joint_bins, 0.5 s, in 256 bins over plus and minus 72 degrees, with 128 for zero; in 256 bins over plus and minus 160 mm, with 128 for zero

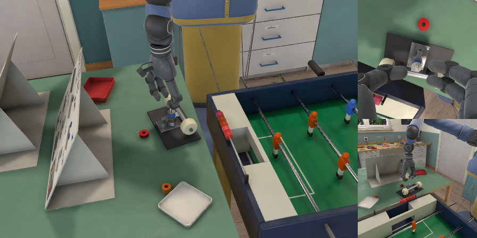R joints 115 35 -119 107 -71 14 -54, 756 -187 870, 1 0 -100, -83 -55 -1, 34, tips 0 -29 159, 15 28 160, -15 28 161. Torso joints 562. Base. Camera 1699 -80 1576, -77 -6 -64, -2 100 -6

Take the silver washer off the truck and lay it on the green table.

127 127 129 130 128 127 132 56 128 128 128 128 128 128 128 128 128 128 128 128 128
